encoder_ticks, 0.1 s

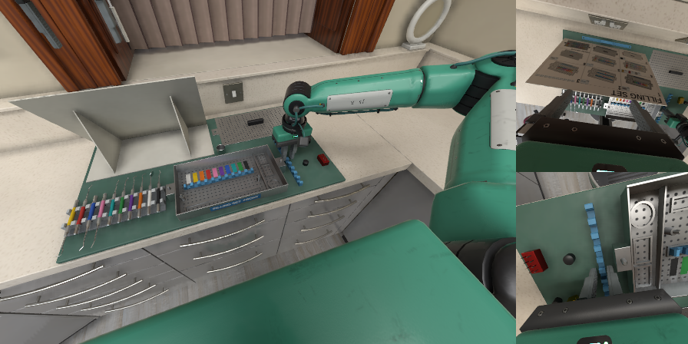R joints 105 54 -113 115 -87 77 -120, 522 -264 41, 0 0 -100, 1 100 0, 19. L joints 130 15 -127 52 -46 98 27, 713 184 371, 0 0 -100, -1 -100 0, 110. Torso joints 616. Base. Camera 129 -25 502, 60 -20 -77, -31 -95 0
3246,2662,765,3359,1063,2921,678,19,3530,2217,606,2637,1525,3158,2350,110,616,0,0,2048

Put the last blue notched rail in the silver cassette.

3236,2661,762,3358,1053,2913,680,19,3530,2217,606,2637,1525,3158,2350,110,616,0,0,2048
